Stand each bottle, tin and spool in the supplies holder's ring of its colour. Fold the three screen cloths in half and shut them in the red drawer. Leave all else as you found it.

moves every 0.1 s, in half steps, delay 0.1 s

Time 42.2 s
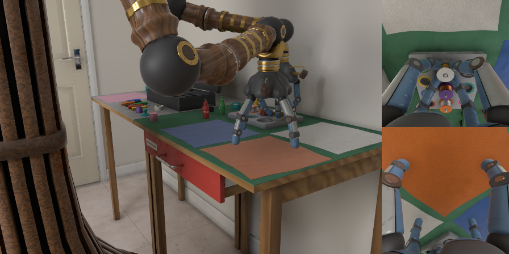C515 R554569483500600500451500587195t500390679i609500679m500609679r391500679e491512401 L579568545500600500473500404034t500527678i527500679m500473678r473501679e484472583

hold
hold
L496500501t500495498i493500497m500505498r507500497
Lt500499500i499500500m500500501r501500500
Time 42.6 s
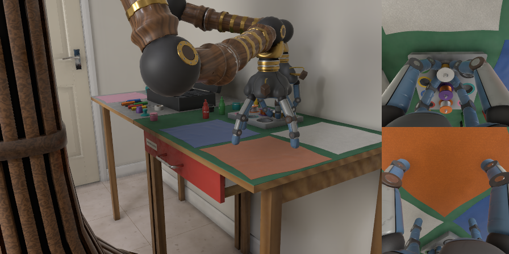C515 R554569483500600500451500587195t500390679i609500679m500609679r391500679e491512401 L578569545500600500473500404034t500527678i527500679m500473678r474501679e484472583

Lt500501500i501500500m500499500r499500500
Lt500502500i501500500m500499500r498500500
Lt500502499i502500499m500498499r498500499
Lt500503500i502500500m500497500r497500500
Lt500508500i510500499m500491500r491500500
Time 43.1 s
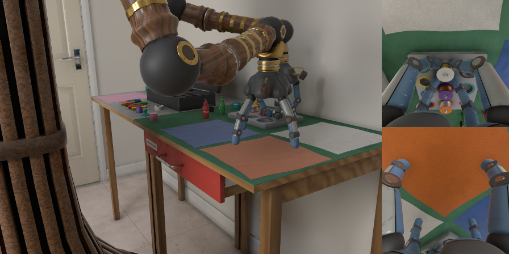C515 R554569483500600500451500587195t500390679i609500679m500609679r391500679e491512401 L578569546500600500473500404038t500529679i529500679m500472678r472501679e484472583

Lt500510500i511500500m500490501r489500500
hold
hold
Li501500500m500498500
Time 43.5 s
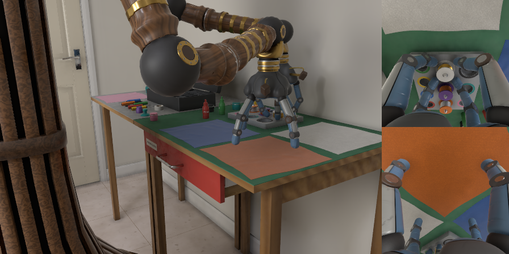C515 R554569483500600500451500587195t500390679i609500679m500609679r391500679e491512401 L578569546500600500473500404058t500539678i539500679m500462679r462501679e484472583

Lr499499500
Lm500499500
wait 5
L498492500
L498484500
L498472502
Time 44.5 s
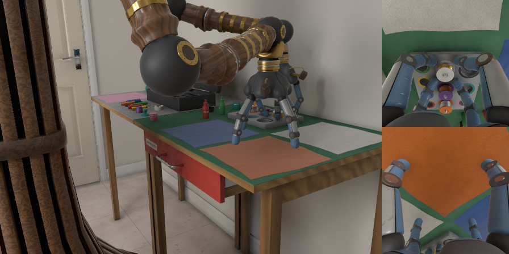C515 R554569483500600500451500587195t500390679i609500679m500609679r391500679e491512401 L578568545500600500473500404061t500540678i540500679m500460679r460500679e484472583

L496460501
L496448501
L493440505e506476522
L482440517
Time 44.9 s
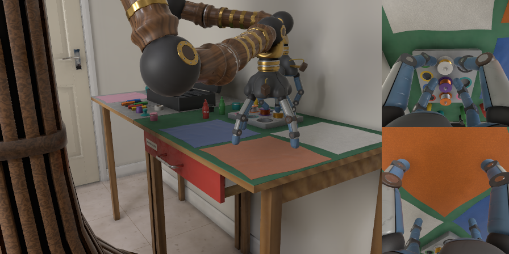C515 R554569483500600500451500587195t500390679i609500679m500609679r391500679e491512401 L578562545500600500473500404061t500540678i540500679m500460679r460500679e483471587

L467448530
L450468545
L438488557e451512560
L433498560e447514559
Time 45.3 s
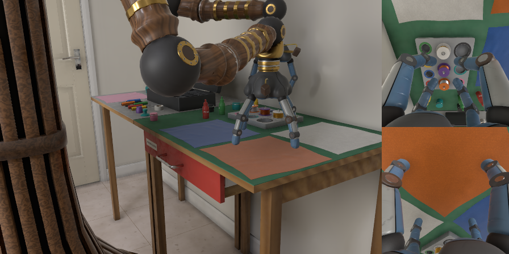C515 R554569483500600500451500587195t500390679i609500679m500609679r391500679e491513401 L574550550501600500473500404061t500540678i540500679m500460679r460500679e478469598

L435500560e445516552
L435500558e443516548
L435500558e442514547
L435500558e440512545
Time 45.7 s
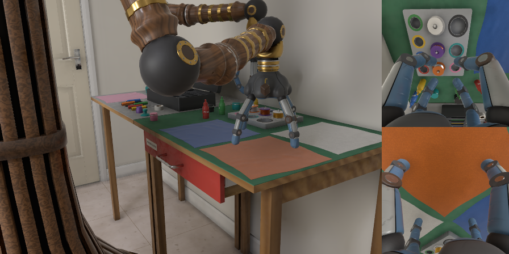C515 R554569483500600500451500587195t500390679i609500679m500609679r391500679e491512401 L559550565501600500473500404061t500540678i540500679m500460679r460500679e464473612

L435500560e441510541
L435500560e439508539
L435500560e438508536
L437498559e438506533
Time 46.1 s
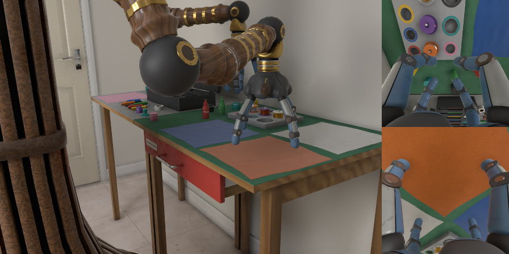C515 R554569483500600500451500587195t500390679i609500679m500609679r391500679e491513401 L547550577501600500473500404061t500540678i540500679m500460679r460500679e449476622

L435500558e437504530
L435500558e437502528
L438500557e438500526
L438504557e438500522
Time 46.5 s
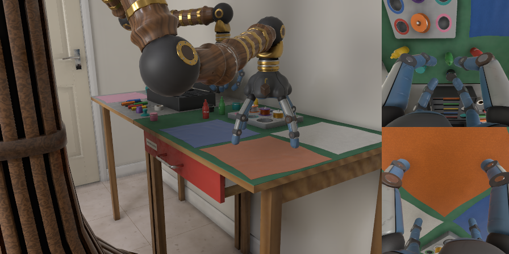C515 R554569483500600500451500587195t500390679i609500679m500609679r391500679e491513401 L531550592501600500473500404061t500540678i540500679m500460679r460500679e434477630

L440512553e439502518
L455534540e456510505
L473556525e475518493
L487564512e493520486
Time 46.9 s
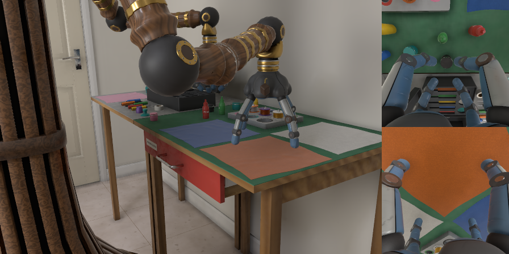C515 R554569483500600500451500587195t500390679i609500679m500609679r391500679e491513401 L520554603500600500473500404061t500540678i540500679m500460679r460500679e420478634

L495560503e503520486
L498550498e505518487
L498540498e505514487
L498526500
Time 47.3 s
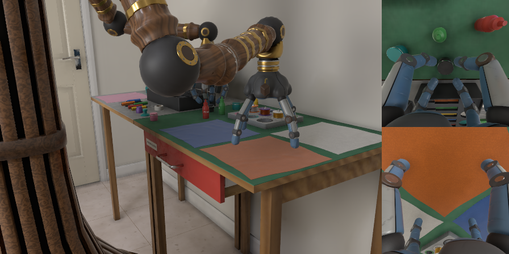C515 R554569483500600500451500587195t500390679i609500679m500609679r391500679e491513401 L518567605500600500473500404061t500540678i540500679m500460679r460500679e418483631

L496516497
hold
hold
L500498500
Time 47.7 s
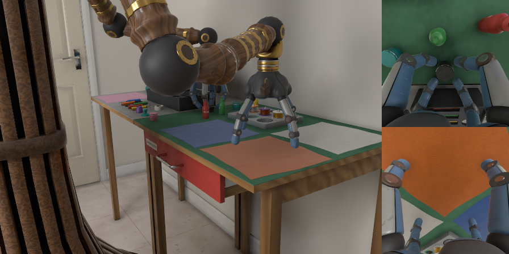C515 R554569483500600500451500587195t500390679i609500679m500609679r391500679e491513401 L518572605500600500473500404061t500540678i540500679m500460679r460500679e418484630

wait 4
L498498498
hold
hold
hold
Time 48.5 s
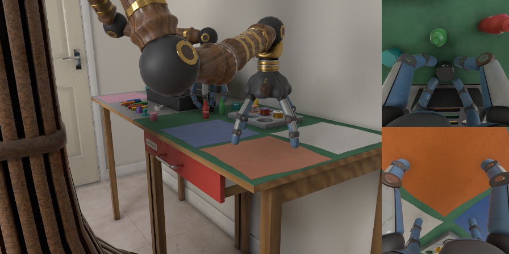C515 R554569483500600500451500587195t500390679i609500679m500609679r391500679e491513401 L518572605500600500473500404061t500540678i540500679m500460679r460500679e418484630

Lt500496500i495500500m500505500r505500500
Lt500490500i489500500m500511500r511500500
Lt500489500i488500500m500512500r511500500
Lt500489500i488500500m500512500r512500500
Lt500489500i488500500m500512500r512500500
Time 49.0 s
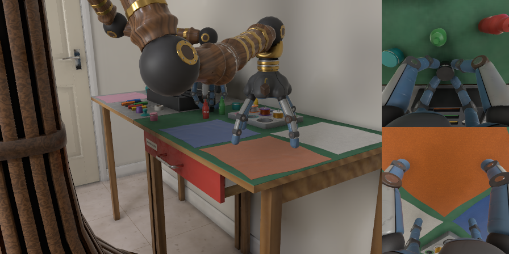C515 R554569483500600500451500587195t500390679i609500679m500609679r391500679e491513401 L518572605500600500473500404041t500530679i530500679m500470679r469500679e418484630

Lt500499499i497500498m500503498r502500498
Lt500496496i492500494m500509494r507500495
Lt500492494i486500491m500515491r513500492
Lt500494497i490500495m500510495r509500496
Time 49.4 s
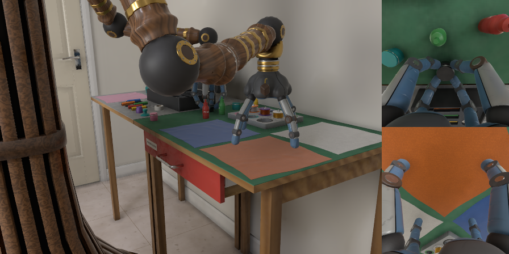C515 R554569483500600500451500587195t500390679i609500679m500609679r391500679e491513401 L518572605500600500473500404038t500529678i529500679m500472679r471500679e418484630

hold
L498498498i491500496m501509496
Lt500494497r509500496
hold
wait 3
